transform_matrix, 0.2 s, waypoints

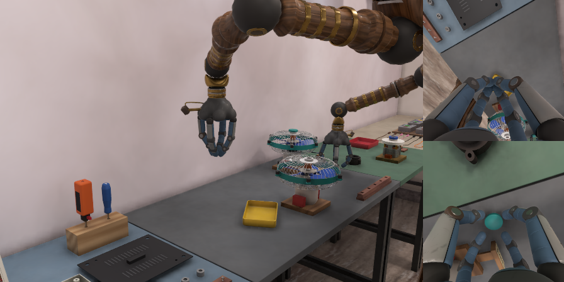R 589 -521 37, 0 0 -100, -46 89 0, 60, tips 0 -40 179, 40 0 179, 0 40 179, -40 0 179. L 576 422 297, -1 0 -100, 95 32 -1, 7, tips 0 12 180, 10 0 179, 0 -14 181, -11 0 179. Base. Camera -298 1415 653, 65 -72 -24, -74 -67 0
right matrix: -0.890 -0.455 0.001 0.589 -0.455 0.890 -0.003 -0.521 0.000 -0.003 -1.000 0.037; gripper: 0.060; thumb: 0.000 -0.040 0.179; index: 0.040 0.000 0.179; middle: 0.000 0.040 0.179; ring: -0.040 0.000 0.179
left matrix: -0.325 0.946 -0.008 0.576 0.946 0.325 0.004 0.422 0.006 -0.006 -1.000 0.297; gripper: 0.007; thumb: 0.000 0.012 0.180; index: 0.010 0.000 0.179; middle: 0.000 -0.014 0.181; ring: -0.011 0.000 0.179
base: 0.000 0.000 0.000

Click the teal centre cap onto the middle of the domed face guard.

right matrix: -0.890 -0.456 0.008 0.589 -0.456 0.890 -0.006 -0.522 -0.004 -0.009 -1.000 0.022; gripper: 0.061
left matrix: -0.322 0.947 -0.008 0.577 0.947 0.322 0.002 0.422 0.004 -0.007 -1.000 0.298; gripper: 0.000; thumb: 0.000 0.010 0.179; index: 0.007 0.000 0.177; middle: 0.000 -0.011 0.179; ring: -0.008 0.000 0.177
